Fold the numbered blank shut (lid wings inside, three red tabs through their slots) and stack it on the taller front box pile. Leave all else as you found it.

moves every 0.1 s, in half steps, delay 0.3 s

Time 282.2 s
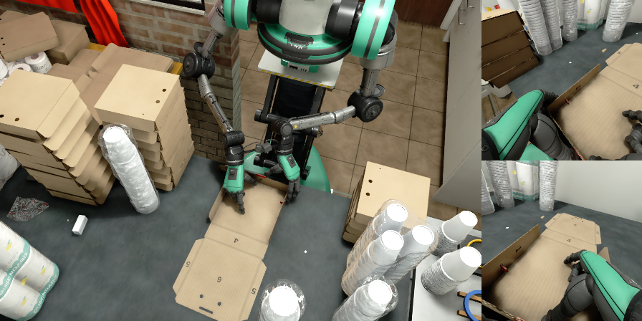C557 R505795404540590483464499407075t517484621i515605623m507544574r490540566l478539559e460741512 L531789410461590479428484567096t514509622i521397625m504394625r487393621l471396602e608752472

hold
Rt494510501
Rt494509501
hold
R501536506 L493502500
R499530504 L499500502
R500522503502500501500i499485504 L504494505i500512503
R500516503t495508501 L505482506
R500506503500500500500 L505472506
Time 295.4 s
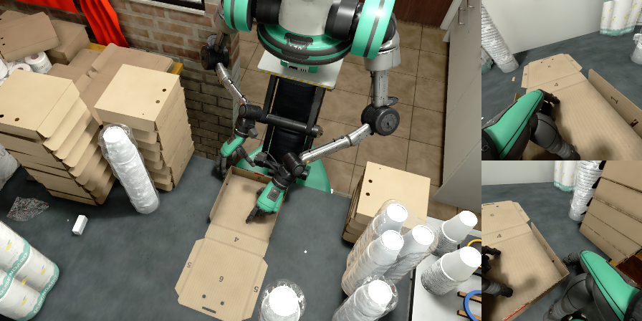C557 R496789429525590463405516473096t515488623i521598626m504606626r488606622l472604602e474748532 L510795395459590514533501594072t515513623i515396624m506456574r490460567l479461559e614742448

R509500492i501497500 Lt497492502
R510500493i501499500 Li499513503
R498500499i502501499
Ri502502499
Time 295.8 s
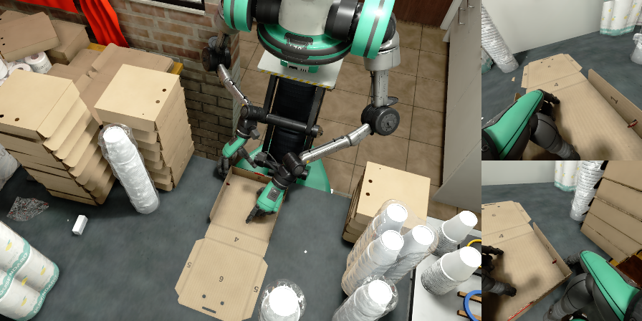C557 R497788428525590463405515474096t515488623i520598626m504606626r488606622l472604602e475749531 L510795395459590514533501594072t514513623i515396624m506456574r490460567l479461559e614742448

Ri503504499
Ri502507498 Lt498491503
Ri502507498
Ri501507498
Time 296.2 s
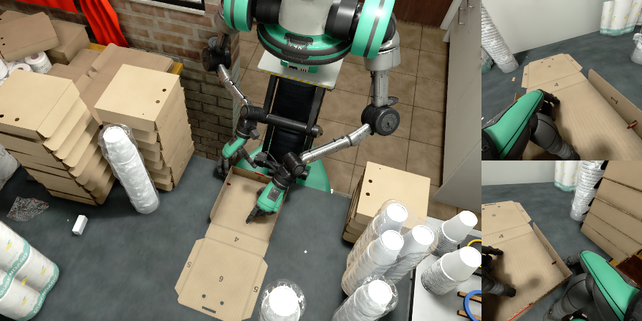C557 R497788428525590463405516473096t515488623i520598626m504606626r488606622l472604602e475749531 L510795395459590514533501594072t514513623i515396624m506456575r490460567l479461559e614742448

Ri500504499 Lt498492502
Ri499502499
Ri499500500 Lt499493502
hold
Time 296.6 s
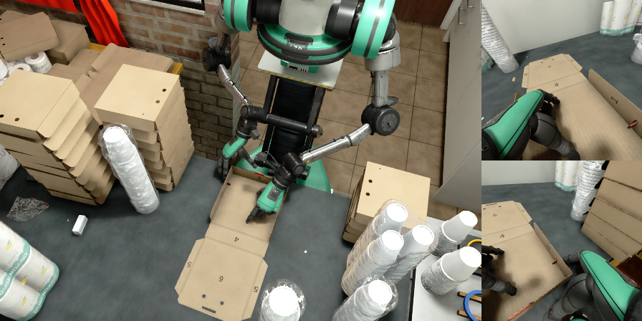C557 R497788428525589463405516473096t515488623i522606624m504606626r488606622l472604602e475749531 L510795395459590513533501594070t515511623i515396624m506456574r490460567l479461559e614742448

Lt498494502
Lt498494501
hold
L502520504
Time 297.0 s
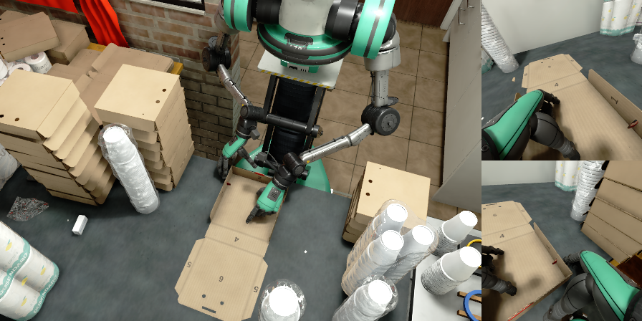C557 R497788428525589463405516473096t515488623i521605624m504606626r488606622l472604602e475749531 L510795395459590513534501594070t515511623i515396624m506456574r490460567l479461559e614742448

Lt498493501
L502518504
Lt498494502
hold
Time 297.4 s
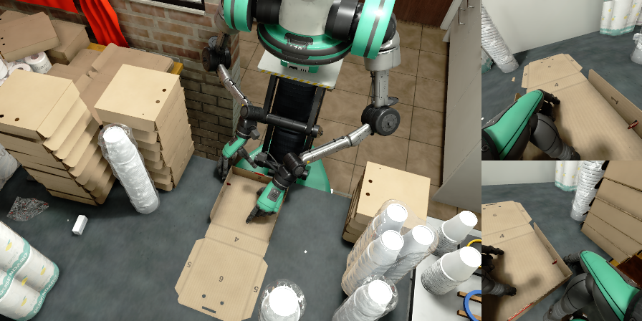C557 R497788428525589463405516473096t515488623i521606624m504606626r488606622l472604602e475749531 L510795395459590514534500594070t515512623i515397624m506456574r490460567l479461559e614742448

hold
Li499511502
Lt497495501
hold
hold
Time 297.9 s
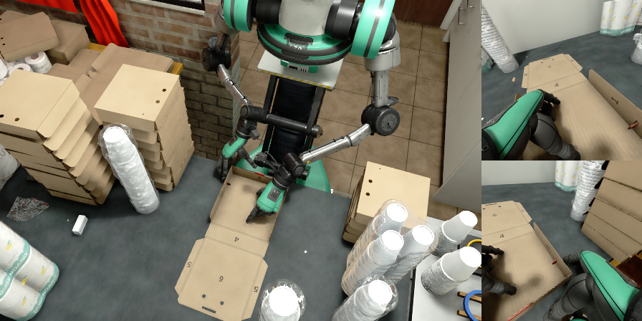C557 R497788428525590463405516473096t515488623i521606624m504606626r488606622l472604602e475749531 L510795394459590514534501594069t515511623i515398625m506456574r490460567l479461559e614742448

Lt497495501
hold
Lt497496501
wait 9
Lt497497500
hold
hold
hold
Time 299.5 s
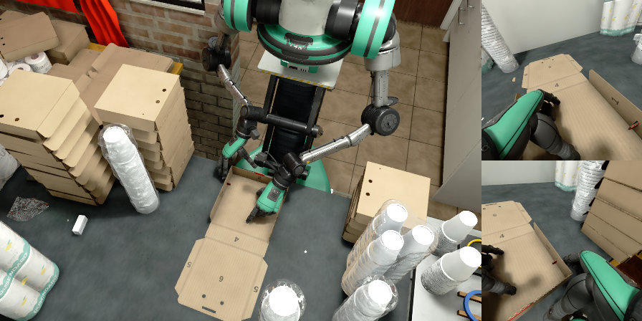C557 R497788428525589463405516473096t515488623i521606624m504606626r488606622l472604602e475749531 L510795394459590513533501594070t515512623i515398625m506456575r490460567l479461559e614742448

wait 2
Lt497495501
Lt497494501
Lt497495501
hold
Lt497496500
Li500511502
L502516504
R498500503 L502510504501500498500
R495500506 L500504503
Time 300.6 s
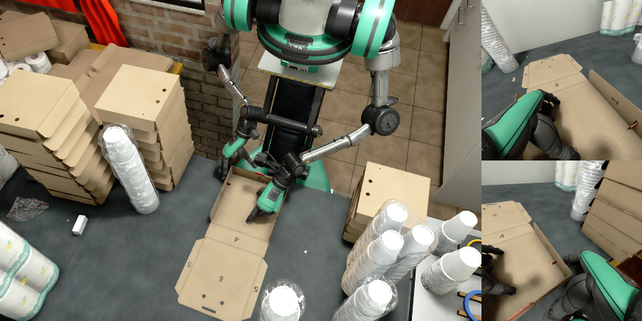C557 R497788428525589463405516473096t515488623i521606624m504606626r488606622l472604602e475749531 L510795394459590514533501594070t515512622i515397624m506456574r490460567l479461559e614742448

R496498509 L499498504
R497496510 L499490512500500497500
R496496512 L496484532497500490500t501501500i499505501
R494496511 L495482551498500486500t502504500i499494499
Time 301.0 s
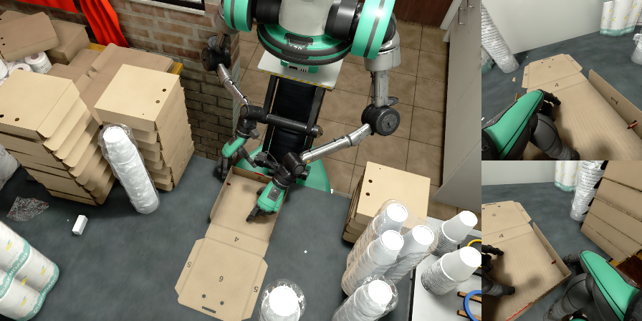C557 R496788429525590463405516473096t515488623i521606624m504606626r488606622l472604602e474748533 L510794395460590514533501594065t514509623i516402625m506456574r490460567l479461559e614742448

R491494508 L499486556498500489500i500488498
R486490505 L506494549499502494500t502503500i501488497
R482488501 L512498544500502497500i501493498
R480486500 L515500541
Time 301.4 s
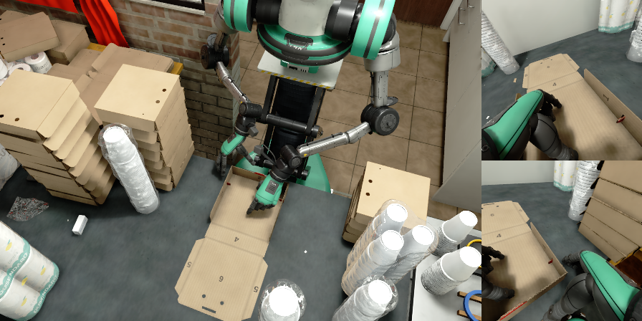C557 R495787431525589463405516473096t515488623i521606624m504606626r488606622l472604602e473748535 L509791402466593512533500594065t514511623i515405626m506456574r490460567l479461559e614744451

R479484502 L515500541e521502515
R477484501 L515500541e521500513
R477484501 L515500541
R478484499 L515500541501500498500
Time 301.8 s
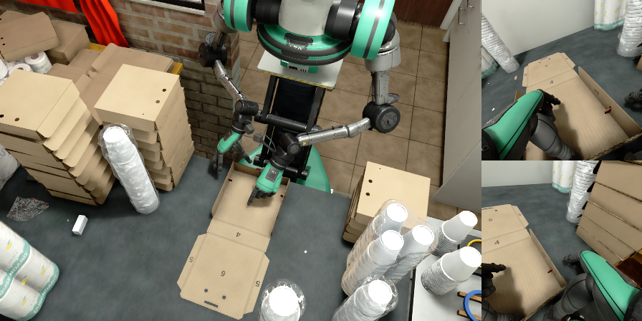C557 R491785431525589463405516473096t515488623i521606624m504606626r488606622l472604602e471746536 L512791411467594512534500594070t515513623i516398625m506456574r490460567l479461559e619745455

R481484496 L515500541
R484482491 L515500541
R488482486 L513500537
R490480483 L511494526
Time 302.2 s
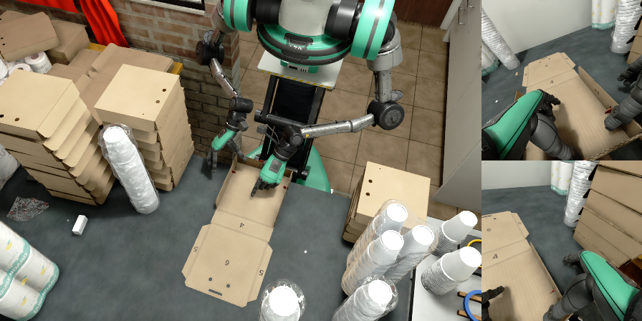C557 R487781431525589463405516473096t515488623i521606624m504606626r488606622l472604602e468745536 L515791420468594512533499594070t515512623i516398625m506456574r490460567l479461559e623745459

R490480483 L501474498
R490482483e491498481 L491450476
R490482483 L489424472
R492484484 L493414480e488490466
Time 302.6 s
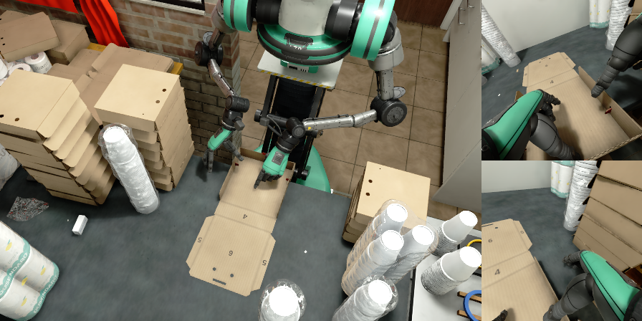C557 R484777428525590463405516473096t515488623i521606624m504606626r488606622l472604602e468746532 L517790427468594512533499594070t515513623i516398625m506456574r490460567l479461559e625745461

R494488491 L497444490
L500480497
hold
hold
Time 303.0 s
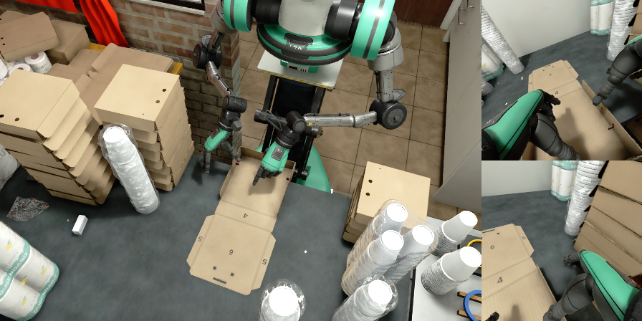C557 R482774425525590463405516473096t515488623i521606624m504606626r488606622l472604602e467745529 L516775422468594512533500594070t515513623i516398625m506456574r490460567l479461559e623744456

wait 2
L500502500
L499502502
hold
L500500500
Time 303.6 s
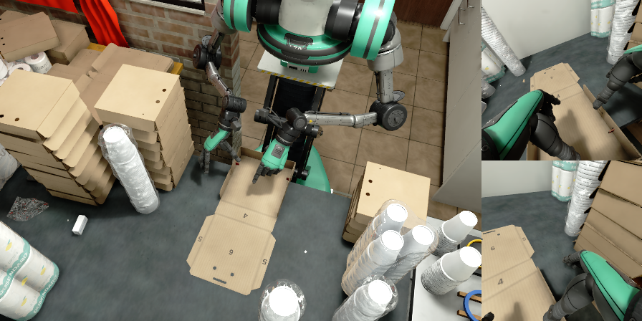C557 R482774425525590463405516473096t515488623i521606624m504606626r488606622l472604602e466745529 L516774421468594512534499594071t515513623i516398625m506456574r490460567l479461559e623744455

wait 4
Ri498500500m500490501r500495501
Ri496500500m500463491r500472499l501485506
Ri495500500m501445468r501440477l505454502
Ri496500500m502452455r502442451l507437478
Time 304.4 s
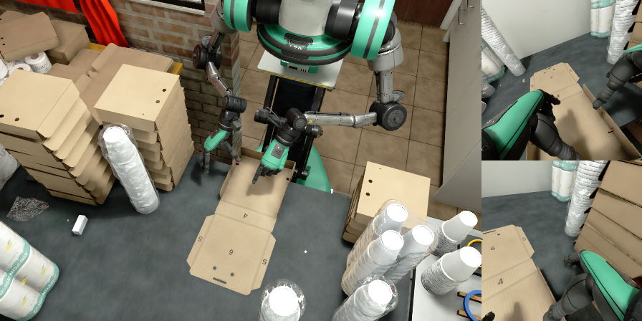C557 R482774425525590463405516473096t515488623i521606624m504606626r488606622l472604602e467745529 L515774422468594512534499594071t515513623i516398625m506456574r490460567l479461559e622744456

Rm502475464r502467451l505453454
Rr501492470l502481458
Rm500498493r501499491l500500480
Rm500500494r500500498l500502495
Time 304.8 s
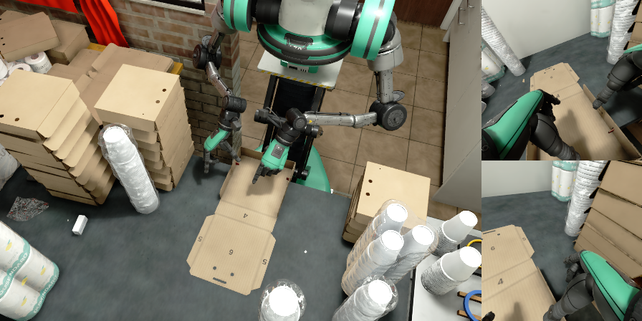C557 R482774425525590463405516473073t515488623i516605624m506547589r489542587l478546594e467745529 L515774422468594512534499594071t515513623i516398625m506456574r490460567l479461559e622744456

Rr500501496l501500497
Rt500502501i500498501l501500497
R499500492r500500498 L497500488
R494502478500502500500t500501500i500496501r500500499 L491500471
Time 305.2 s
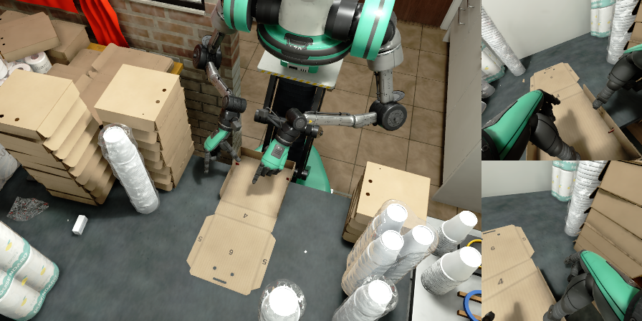C557 R482774425525590463405516473071t515488623i515605624m506544576r490540570l478539562e467745529 L515774422468594512534499594071t515513623i516397625m506456574r490460567l479461559e622744456

R490504470500504500500t500502500i500499500 L489498457500500503500
R489506467499504502500t500509502i500494501m500500499r500500499l500500499 L489498455
R491504468499504502500t500505501i499500500m501500500l500499500 L489498455500500503500
R493504470t500507502i500498500m500500499l500500499 L488498456500500503500
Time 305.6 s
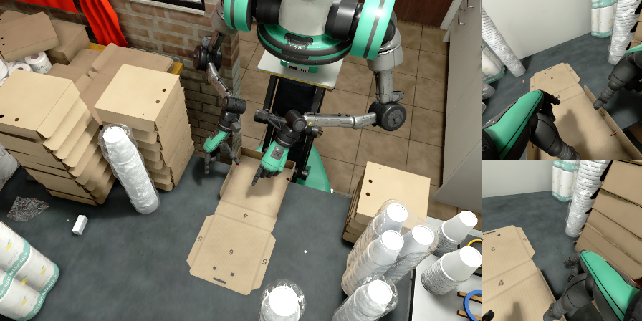C557 R481774422525589463405516474068t515489623i515600625m506544574r490540566l479539560e467746526 L514774418468594512534499594071t515513623i516397625m506456574r490460567l479461559e621743454

R490504470499504502500t500514503i500490502m500500497r500500497l500500498 L489498455
R488504469t500501500i500500499m499500500r500500501l501500500 L489498455500500503500
R488504469499504502500i500502498m500500501r500500501l500500501 L489498455
R491504468i500507498m500500502 L489500455
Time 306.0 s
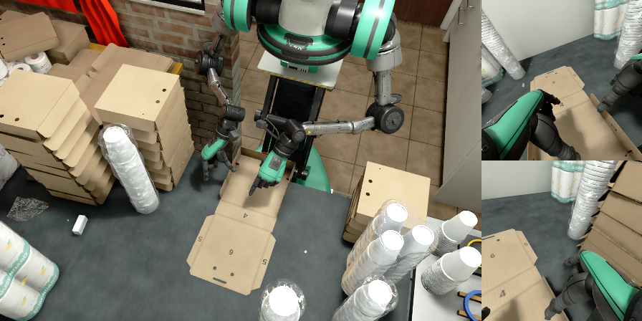C557 R479775415524590462404515476058t515497625i515595627m506544574r490540566l479539559e469747520 L512774408466593513534499594071t515513623i516397625m506456574r490460567l479461559e617742450

R491504468499504502500t500502498i500498498e500496470 L489500455500500503500e485488477
R491504468t500502499i500498499 L490498456
R491504468500504500500t500506499i500494497 L490498456
R491504468t500504499i500496496 L488498456500498503500
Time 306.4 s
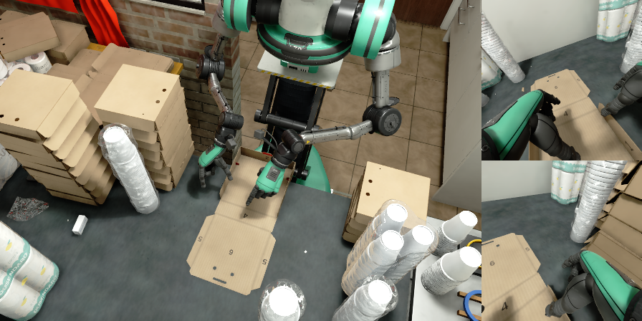C557 R477776409522589461403514478057t515498625i515595626m506544574r490540566l478539559e470746514 L510774398465593513534499594071t515513623i516397625m506456574r490460567l479461559e614740445

R490502470500504503500t500506495i500494493 L488498456
R490504470t500505493i500495493 L489498455
R491504468499504502500t500503493i500496492 L488500456500500503500
R491504468t500504492i500497493 L489498455
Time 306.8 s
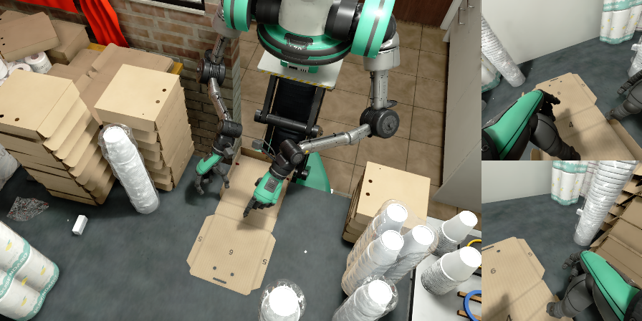C557 R475777402521590461403514481046t515504624i515588622m506544574r490540566l478539560e471746508 L507774389463592514533499594071t515513623i516397625m506456574r490460567l479461559e610738442

R491504468499504502500t500505491i500496493 L490498456
R488504469t500507495i500497500 L490498456499500502500
R491504468499504502500t500510498i501491498m500500498r500500498l501500498 L488500456500500503500
R491502468t500502497i500498497m500500501r500500501l501500500 L488500456
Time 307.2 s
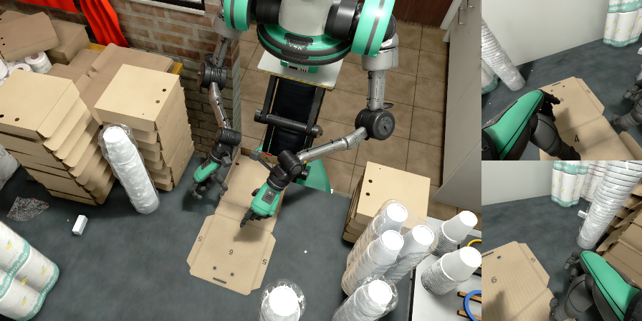C557 R473778395519590460402513483037t516510614i515581612m506544574r490540566l478539560e473745502 L505773379462591514534499594071t515513623i516397625m506456574r490460567l479461559e605736438

R491504468500504500500t500501496i500499496m500500501r500500501 L488498456
R490504470i500501498m500500501r500500501l500500501 L490498456499500502500
R494502478499502502500t501502498i501498499 L492498467
R497500490t501503499i501494498m500500498r500500498l500500499
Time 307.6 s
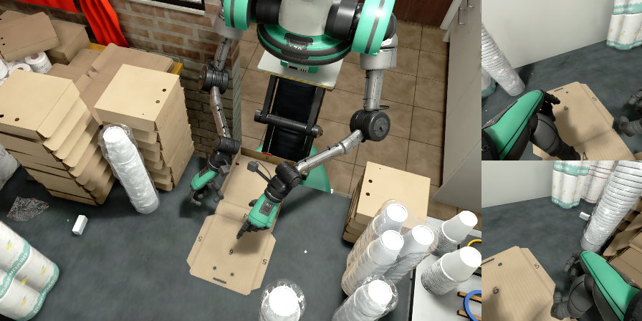C557 R471779388517590459402512485027t516518609i516575609m506544574r490540566l479539559e475743495 L502773370461591515534499594071t515513623i516397624m506456574r490460567l479461559e599732434

Rt501507499i502490497m500500497r500500497l501500497 L500498497
Rt500501500i500499500m500500501r500501500l501500500
Ri499503501m500500502r500500501l500500501
Ri499505502m500500502r500500502
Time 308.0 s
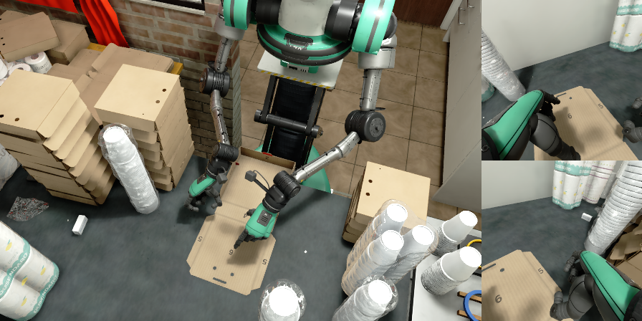C557 R470780384516590459402511487024t516519606i517572607m506544573r490540565l479539559e476742493 L501773364461591515534500594071t515513623i515396624m506456574r490460567l479461559e596731433

Rl500500501
R500500503
hold
hold
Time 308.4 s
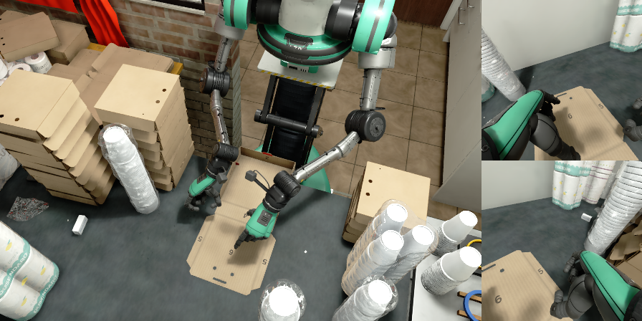C557 R470780384516590459402511487023t516520606i517573608m506544575r490540566l479539559e476742493 L501773364460591514534500594071t515513623i515396624m506456574r490460567l479461559e596731433

hold
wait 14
R498510496504500501500e491490488 L497534500502500501500
R496522492512500501500e489484477 L496566499
R494526488513500502500e494482471 L497578500
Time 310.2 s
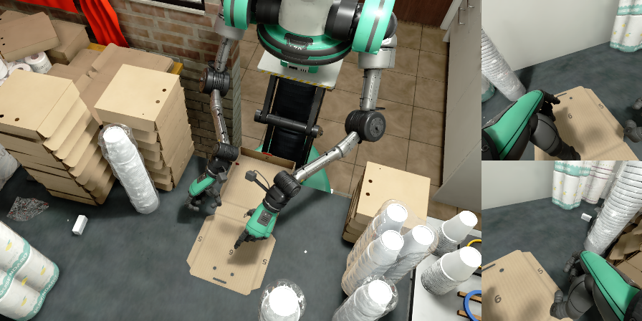C557 R470780385516590459402511487024t516520606i517573608m506544575r490540566l479539560e476742493 L501773364460591514534500594071t515513623i515396624m506456574r490460567l479461559e596731433

R497526488512500501500e499484472 L497568500
R496524489512500501500 L500552500
R496524492512498501500 L499536502
R498514496507498500500 L500518500
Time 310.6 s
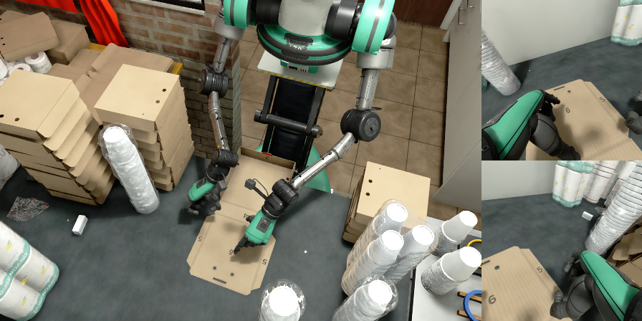C557 R469785383515593466401511488024t516520606i517573608m506544575r490540566l479539560e474739488 L500788364460590516534499594071t515513623i515396624m506456574r490460567l479461559e592732435

L500506500
R500500500
hold
hold
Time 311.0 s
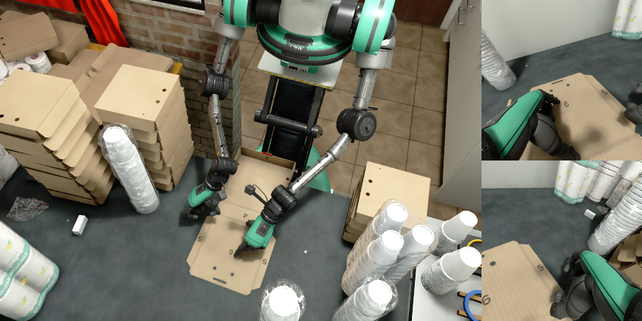C557 R468788382514595471401511487024t516520606i517573608m506544575r490540566l479539560e475737484 L500793364460590515534499594071t515513623i515396624m506456574r490460567l479461559e590732435

hold
hold
L500498500
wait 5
L502504501
L502510501
L499514502
L499514502
L500514500
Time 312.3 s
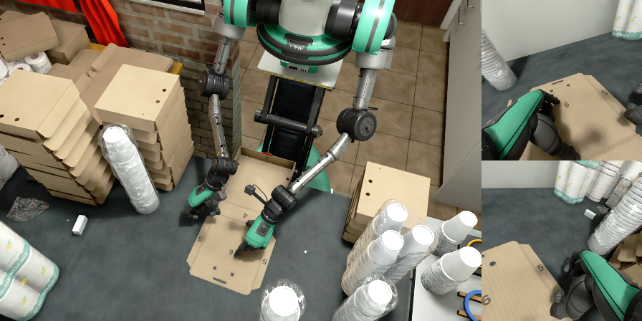C557 R468788382514595471401511487024t516520606i517573608m506544575r490540566l479539560e476737484 L500793364460590515534499594071t515513623i515396624m506456574r490460567l479461559e590732435

L502518501i500498499
L502522501i499497499
L500528503t499499501
L502532504t498498501i498496498
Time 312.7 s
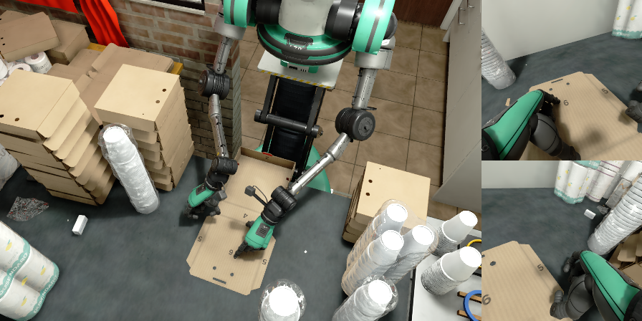C557 R469788382514595471401511487024t516520606i517573608m506544575r490540566l479539560e476737484 L500795364459590514534500594072t516513623i516396625m506456574r490460567l479461559e589732436

L502534504t498497501i498496498
L502534504502500497500t497496501
Lt496495501i497496498
Li497495498
